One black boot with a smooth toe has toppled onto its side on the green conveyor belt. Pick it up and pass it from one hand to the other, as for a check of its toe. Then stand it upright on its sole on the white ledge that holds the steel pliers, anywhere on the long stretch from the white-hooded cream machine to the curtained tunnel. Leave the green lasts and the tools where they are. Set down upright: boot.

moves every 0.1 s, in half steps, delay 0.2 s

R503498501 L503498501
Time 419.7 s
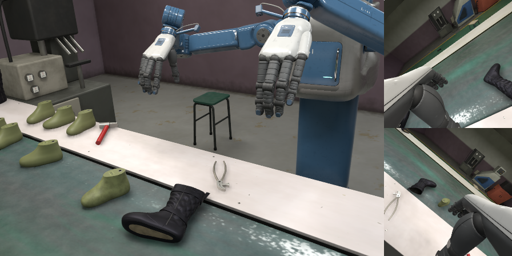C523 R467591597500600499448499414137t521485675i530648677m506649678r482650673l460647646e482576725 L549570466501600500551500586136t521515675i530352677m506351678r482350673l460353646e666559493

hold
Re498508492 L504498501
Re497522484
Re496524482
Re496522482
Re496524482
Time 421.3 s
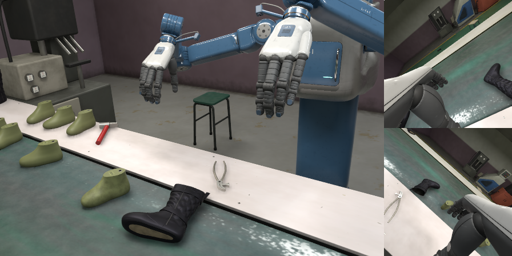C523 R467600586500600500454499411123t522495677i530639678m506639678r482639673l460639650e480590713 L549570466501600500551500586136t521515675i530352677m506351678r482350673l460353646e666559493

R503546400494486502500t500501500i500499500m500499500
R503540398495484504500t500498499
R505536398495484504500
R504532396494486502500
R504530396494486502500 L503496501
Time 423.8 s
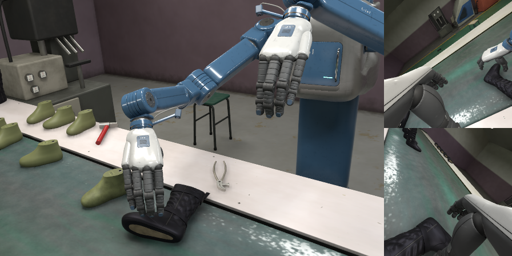C523 R467637465502600492513492401119t521496676i530636678m506637678r482637673l460638650e502596599 L549570466501600500551500586136t521515675i530352677m506351678r482350673l460353646e666559493

hold
hold
R506494504
hold
hold
hold
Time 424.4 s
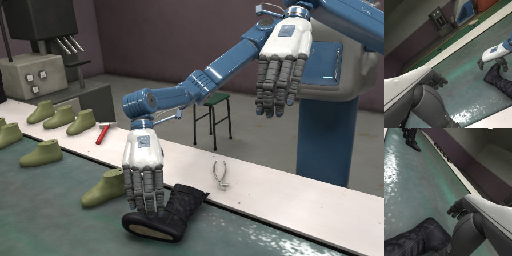C523 R467637465501600492512492401119t521496676i530636678m506637678r482637673l460638650e502597599 L549570466501600500551500586136t521515675i530352677m506351678r482350673l460353646e666559493

R503506501t500503500m500499500r500499500l500486505
R503520501t500506500i500496500m500495500r500495500l500482505
R501540502t500506500
R500552500498502501500t500506500i500496500m500495500r500495500l501493501
R503560501t500506500i500496500m500495500r500495500l500495500
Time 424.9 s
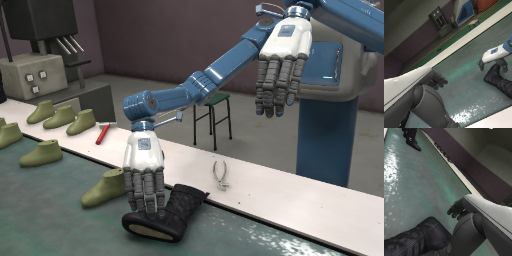C523 R467640465501600492512492401112t522501676i530634678m506634678r482634673l460623655e502598599 L549570466501600500551500586136t521515675i530352677m506351678r482350673l460353646e666559493

R504560501t500506500i500496500m500495500r500495500l500495500
R504550501t500506500i500496500m500495500r500495500l500496500
R506540500t500505500i500496500m500495500r500495500l500496500
R507528502t500505500i500496500m500495500r500495500l500496500
R507520502t501501500i500496500m500495500r500495500l500496500
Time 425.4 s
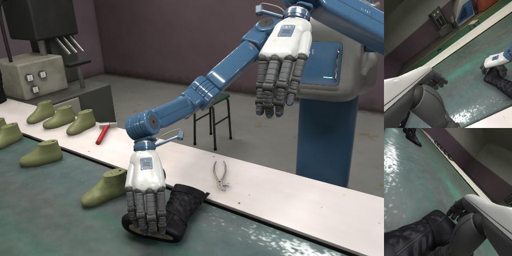C523 R467656465501600491511491401096t521509676i530628678m506626678r482627673l461615655e505604599 L549570466501600500551500586136t521515675i530352677m506351678r482350673l460353646e666559493

R505514503i500501500m500495500r500495500l500496500
R505508503m500495500r500495500l500495500
Rm500495500r500495500l500495500
Rm500495500r500495500l500495500
Rm500495500r500495500l500495500 L503496503
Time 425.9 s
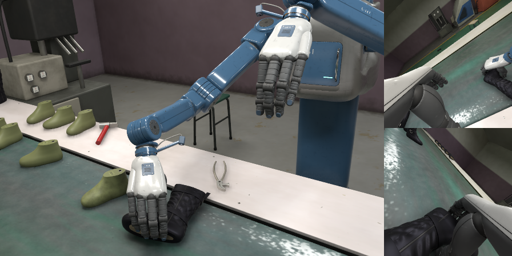C523 R467659465501600492512491401092t520510676i530627678m506618678r482619673l461607655e506605599 L549570466501600500551500586136t521515675i530352677m506351678r482350673l460353646e666559493

Rt501503501m499500500r500501500l500501500
Rt501517500i500493500m500497499l500516500
R503496501t502531497i500486500m500493498
Rt502539495i500480500m500489498
R503494501t502536495
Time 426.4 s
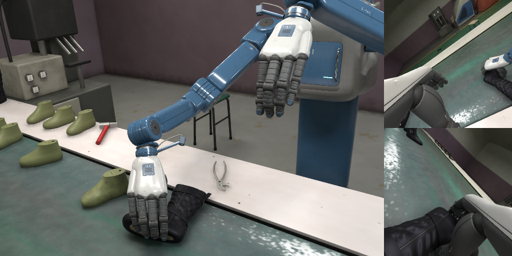C523 R467659465501600491512491401087t521513677i530627678m506616678r482617673l460614656e506605599 L549570466501600500551500586136t521515675i530352677m506351678r482350673l460353646e666559493

Rt502537494i500477499m500486498r500497500l501498500
Rm501485498
Rt503535494
Rt503535494l500499500
R503492503 L503498503t500499500i500501500m500502500r500502500l500501501
R504478505 L499498511499502503500t500495501i500505501m500505500r500505500l500504502
R503460510 L492496521495506504500t500492501i500508501m500508500r500508500l500506503
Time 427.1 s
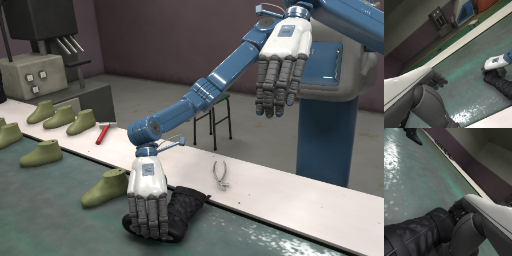C523 R467659465501600491511491401079t521518676i530624678m506613678r483614673l461617655e506606599 L549570466501600500551500586136t521515675i530352677m506351678r482350673l460353646e666559493

R502430525 L482494542489512506500t500490501i500509501m500510500r500510500l500507504
R499414542503504495500e469484527 L473494559485516507500t500490500i500510500m500511500r500510500
R496416554507512483500 L465496572484520509500t500490500i500510500m500511500r500511500l500504502
R493434555510520474500 L460498578482524510500t500490500i500510500m500511500r500511500l500505502
R495450548513524468500 L456502577481524512500t500491501i500503500m500503500r500506500l501506503e489520504
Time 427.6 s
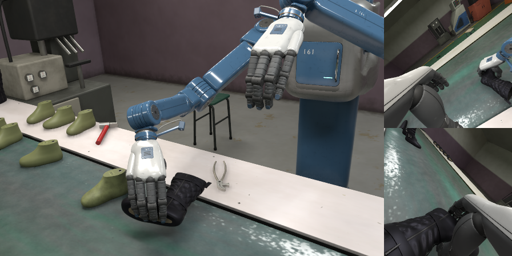C523 R467646471502600492509491401076t521520676i530622678m506612678r482614673l461616655e501606605 L544570475496600492559509580115t522502677i530366678m506365678r482364673l460362650e666560493

R493462544513524468500 L457502575483524512500t500499500m500501500r500501500l500497499e487518504
R495466544513524468500 L457502575483524512500t500499500i500501500m500502500r500501500l500498499e483518506
R494468546513524468500t503535493i499477498m500484497r500499500 L457502575483524512500t500492500i500505500m500504500l500501500
R494468546513524468500r500496500l500496500 L455504576483524512500t500478500i500511501m500506500l500505502
R495468548513524468500 L457506575483524512500t500501500i500500499m500501500l500501501
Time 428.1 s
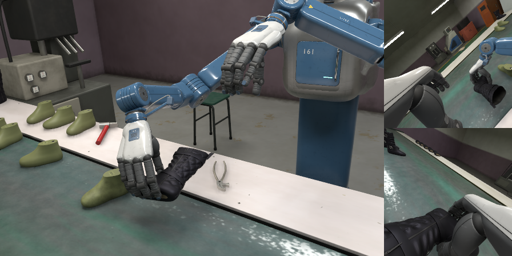C523 R466636483528596498487502401074t521521676i530622678m506612678r482614673l461616655e495604612 L531570494483596477573528562100t522494677i530372678m506373678r482372673l461365652e663564494

R493472551514524470500 L456508573483524512500i500497499m500499500l499500500
R495472550514524470500 L454508572481524512500e476522510
R495472550514524470500 L453508570481524512500i500499500e478520509
R495474550513524468500 L453510570483524512500e478522509
R495478550511524469500 L453512568483524512500
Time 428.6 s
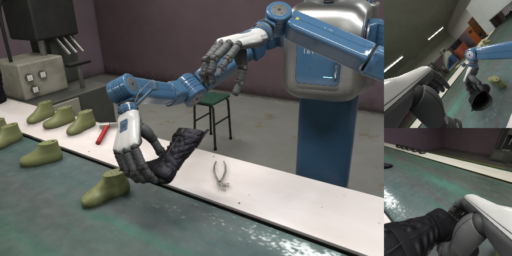C523 R465629496553585498468518407073t520521676i530621678m506610678r483610673l461612655e491605619 L517572512467588465580545539097t522492677i530374678m506374678r482373673l461370654e656569496

R494478552511524469500 L452512566483524512500
R496476552513522468500 L451512564483524512500
R496478552514522470500 L454512559483522512500e477528514
R498478547512520473500 L460514551485520511500e479524513
R499482542509518476500t505535493r500499500 L469510540489516510500e483522512
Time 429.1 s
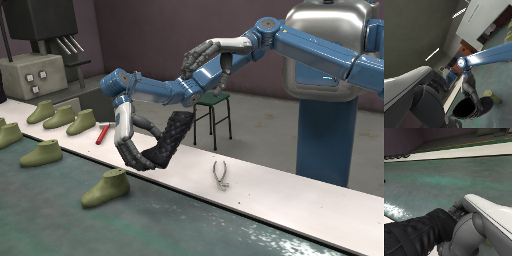C523 R464623509573568492456538419073t520522676i530621678m505611678r483610673l461612655e488608628 L502575529452578460581557513097t522493677i530374678m506374678r482373673l461370654e649574500

R499486530507512483500 L480506528494512506500e490518508
R502490518505506488500 L488502516496508506500e492512507
R502492508
L503500501
hold
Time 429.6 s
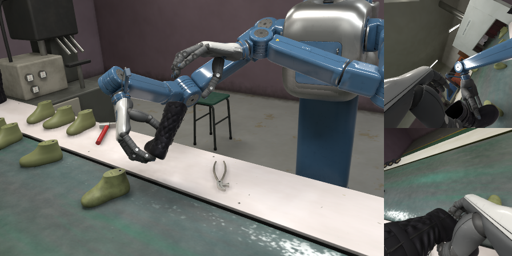C523 R464620517582556486454550427073t520522676i530621678m505611678r483609673l461612655e487611635 L495577537443571459579562498097t522493677i530374678m506374678r482373673l461370654e645577502

hold
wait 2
L504494501
R504494501 L507492502
hold
hold
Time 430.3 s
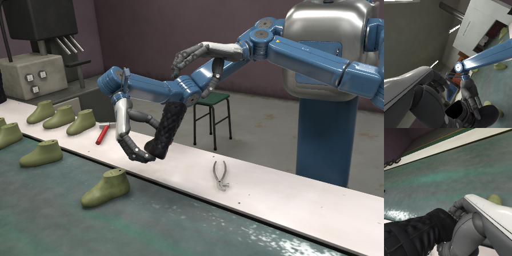C523 R464620517582556487454550427073t520522676i530621678m505611678r483609673l461612655e487611635 L495577537442571460578562498097t522493677i530374678m506374678r482373673l461370654e645578502

R503494501
hold
L502498499t500499500i500503500m500502500r500503500l500506501
L496500495t500496500i500506500m500505500r500505500l500509501
Rt506535493i499478498 L486506490502498499500i500506500r500505500
L473518481504498499500i500506500m500505500r500505500l500505500
L465528476504496499500t500497500i500506500m500505500r500505500l500505500
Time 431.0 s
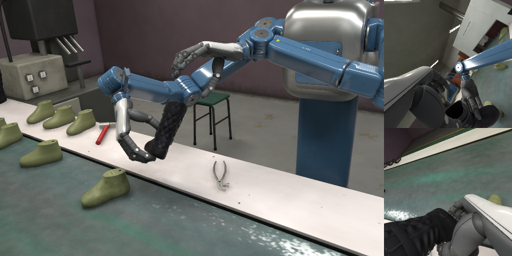C523 R464620517582556487454550427073t520522676i530621678m505611678r483609673l461612655e487611635 L494577537442571460578562498094t522492677i530377678m506376678r482376673l461377655e645578502

L464536472504496501500t499497500i500505500m500505500r500505500l500505500
L466538473504496501500t500496500i500505500m500505500r500505500l500505500e482524514
L470542474t500496500i500505500m500505500r500505500l500505500e487518511
L474540479503500501500t500496500i500505500m500505500r500505500l500505500e485524513
L480536483t500496500i500505500m500505500r500505500l500505500e489526512
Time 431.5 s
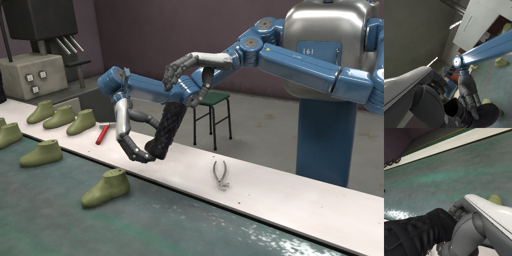C523 R464620517582556487454550427073t522522676i529621678m505610678r483609673l461612655e487611635 L485585530445574461579561503080t521486677i530386678m506384678r483383673l461385655e641582505

L487526487t500496500i500505500m500505500r500505500l500505500
L493516492t500495500i500504500m500505500r500505500l500505500
L499508496t500495500i500504500m500505500r500505500l500505500
Rt503535493 L502502499t500495500i500504500m500505500r500505500l500505500
Lt500495500i500504500m500505500r500505500l500505500
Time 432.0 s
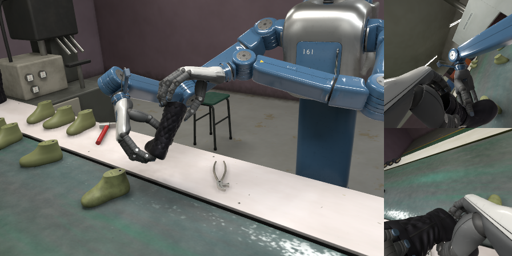C523 R464620517582556487454550427073t522522676i529621678m505610678r483609673l461612655e487611635 L480594526445574462579561504066t522480677i530394678m506392678r483391673l461394655e639586507

Lt500495500i500504500m499500500r500505500l500505500
Lt500499500i500504500m500499500r500505500l500505500
Li500504500r500499500l501500500
Li500504500r500499500
Li500504500l500499500
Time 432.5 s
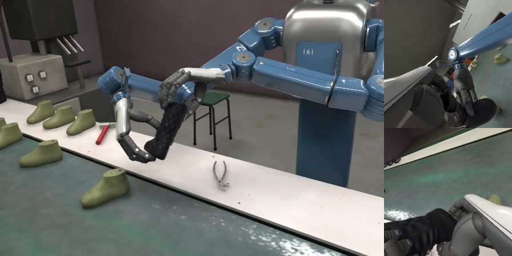C523 R464620517582556487454550427073t521522676i529621678m505610678r483609673l461612655e487611635 L479595526445574462579561504056t522475677i529400678m505396678r483398673l460401655e639587507

Lt500489498i500503499m500503499r500501500
Lt501475495i500510497m500506498r500503499l500501500
Lt502463491i500516496m500509498r500505499l500503500
Lt502463491i499518496m500509498
R503496501t502523496i500486499m500491498 Lt502464491i499519495m500510498r500505499
Rt501506500i500497500m500498500 L504496501500498500500i499520495m500511498r500505499l501504500
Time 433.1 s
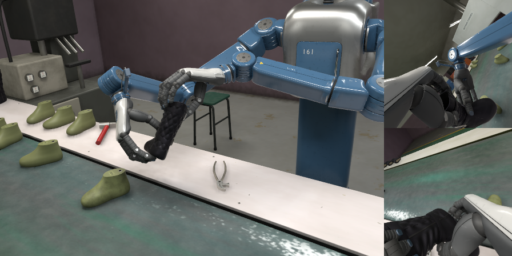C523 R464620517582556487454550427073t521522676i529621678m505610678r483609673l461612655e487611635 L479595526445574462579561504050t522471676i530403678m506397677r482397673l461400655e639587507

R503494501t501500500i500501500m501500500 Lr500505499
Rt501500500m501500500r500501500l500501500 Lm500510497l501504499
R501492502t500501500r500502500l500502500
R496490501t500501500i500499500m500499500 Lt503466491r501504500l501500500
R490486503t500498500i500502500m500502500r500504500l500504500
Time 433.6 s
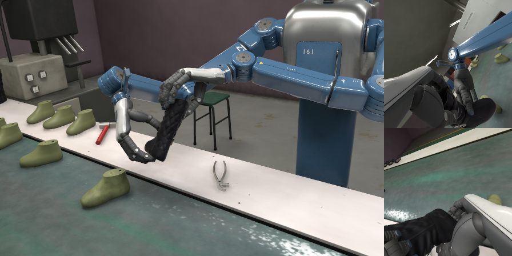C523 R464620517582556487454551427079t521519677i529624678m505613678r483610673l461613655e487611635 L479595526445574461579561504044t522468676i530405678m506401677r482401672l461404655e639587507

R480478504t500492500i500506500m500509500r500510500l501506500 Lt502465490i499522494m501510498l500501500
R469470508t501488500i500510500m500513499r500513500l501509500 L503498503501500497500r500504499l499501500
R455462510500502500500t501486499i501513499m501515498r500514500l501508500 L504498513504500494500
R447454511m501509499r500510500l500507499 L504500526507502489500
R439450513t500497500i501502500m500502500l500506498 L502496546514502485500m500509497l500502500
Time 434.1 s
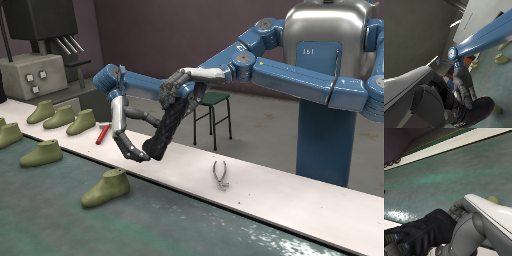C523 R460617518582555487455551427096t521510677i529632678m505623678r482620673l462621655e486607633 L479595526445574461579561504042t523467677i529405678m506402677r483403672l461405655e639587507

R435446513t500501501i500497501l499505498 L501502563519504479500t500473493i500517495m500507498r500503499l500501500
R437448514t500502501i500495501 L500508571521504474500l500501500e456462519
R449456512i500496500 L502514571522504472500t501468491i499519494m500508497l500501500e456462521
R467468509t500501500i500497500 L503520568522504472500t501464490i499521494m500509497r500504499
R485480505i500497500 L502528565523504474500e458480526
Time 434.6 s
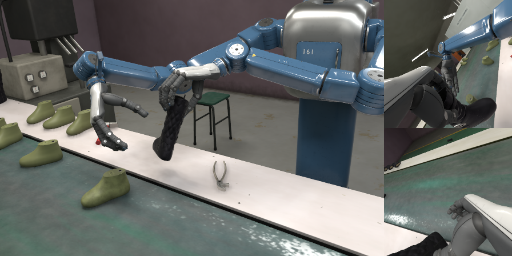C523 R443605520583554487455551427109t521503677i530637678m505630677r482630673l462627655e482590627 L479599539457587474588546510043t523468677i530406678m506402678r483403672l461406655e632580510

R497492503 L500536557524504476500t501464489e461468523
R503496501i500497500 L500542546520504479500i500522493e468454517
Ri500497500 L502544533514502485500e478460511
L504544518508502491500e487472506
L504530507e494478502
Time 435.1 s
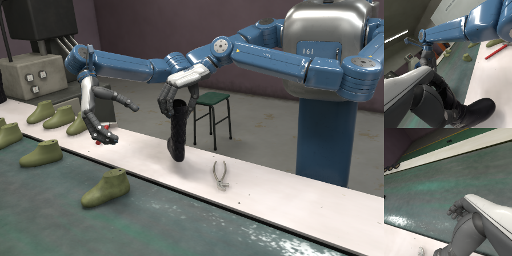C523 R437601521582555487454551427106t521504677i530632678m505630677r482630673l462627655e481582624 L480609555480598494597521513043t523468677i530405678m506402678r483403672l461406655e622571515

L503516503502500499500e495488504
L503502501t500464489i499521493e497498503
Lt499471493i499517495m500507498r500502500e497502503
Lt499473494i499516496
Lt499473493m500506498
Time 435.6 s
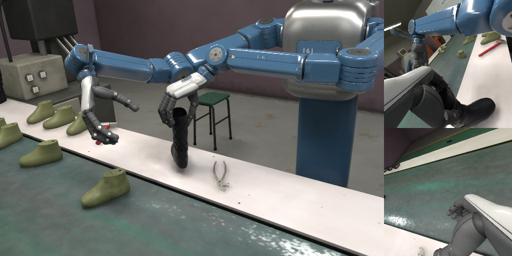C523 R438600521582555487454551427105t521504677i530630678m505630677r482630673l462627655e481582625 L480618558485599498598515514044t523469677i530406678m506402678r483403672l461406655e621566515

Lt499472493
L504494501
L504492501
hold
hold
